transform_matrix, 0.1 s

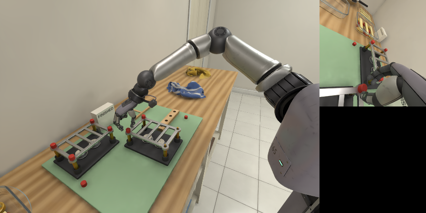R 585 -122 118, 0 1 -100, 85 53 0, 26, tips 13 20 104, 20 59 106, 5 59 105, -9 35 51. Base. Camera 329 312 497, 22 -83 -51, -97 -25 -2
matrix: -0.529 0.848 0.000 0.585 0.848 0.529 0.008 -0.122 0.007 0.004 -1.000 0.118; gripper: 0.026; thumb: 0.013 0.020 0.104; index: 0.020 0.059 0.106; middle: 0.005 0.059 0.105; ring: -0.009 0.035 0.051
base: 0.000 0.000 0.000

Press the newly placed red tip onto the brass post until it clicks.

matrix: -0.530 0.848 0.001 0.601 0.848 0.530 -0.004 -0.113 -0.004 -0.001 -1.000 0.122; gripper: 0.030; thumb: 0.013 0.019 0.104; index: 0.020 0.061 0.106; middle: 0.005 0.061 0.105; ring: -0.009 0.034 0.054
